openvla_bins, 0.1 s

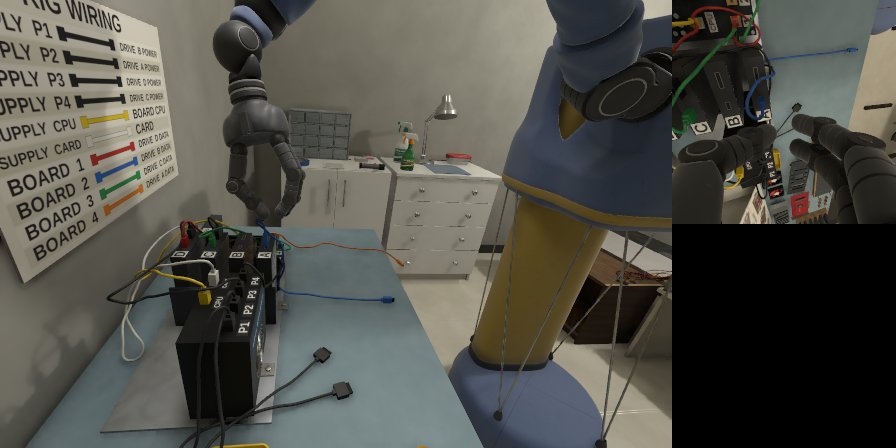R -111 -30 527, 18 97 14, 98 -17 -12, 15, tips 0 -20 176, 15 18 178, -15 18 178. Base. Camera 1231, 7 -91 -41

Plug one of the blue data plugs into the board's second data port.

126 130 126 126 142 134 24 128 128 128 128 128 128 128 128 128 128 128 128
